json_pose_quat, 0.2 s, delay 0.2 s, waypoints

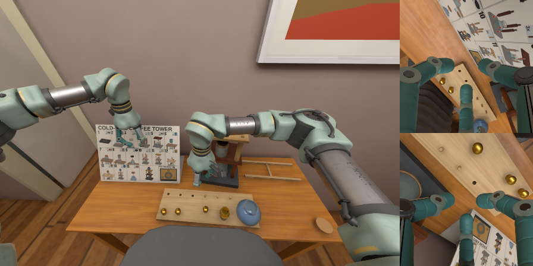R 410 13 190, 1 0 -100, -26 96 0, 27, tips 0 -25 144, 20 11 143, -14 8 143. L 518 289 268, 0 0 -100, 100 2 0, 36, tips 0 26 147, 23 -13 147, -23 -13 147. Base. Camera 113 5 645, 78 3 -62, 4 -100 0
{"right": {"position": [0.410, 0.013, 0.190], "rotation": [0.003, -0.133, 0.991, 0.001], "gripper": 0.027, "thumb": [0.000, -0.025, 0.144], "index": [0.020, 0.011, 0.143], "middle": [-0.014, 0.008, 0.143]}, "left": {"position": [0.518, 0.289, 0.268], "rotation": [0.003, 0.701, 0.713, -0.001], "gripper": 0.036, "thumb": [0.000, 0.026, 0.147], "index": [0.023, -0.013, 0.147], "middle": [-0.023, -0.013, 0.147]}, "base": [0.000, 0.000, 0.000]}

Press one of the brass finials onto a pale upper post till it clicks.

{"right": {"position": [0.361, -0.009, 0.100], "rotation": [0.002, -0.228, 0.974, 0.001], "gripper": 0.037, "thumb": [0.000, -0.027, 0.147], "index": [0.023, 0.014, 0.147], "middle": [-0.023, 0.013, 0.147]}, "left": {"gripper": 0.035, "index": [0.022, -0.012, 0.146], "middle": [-0.022, -0.013, 0.146]}, "base": [0.001, 0.000, 0.000]}
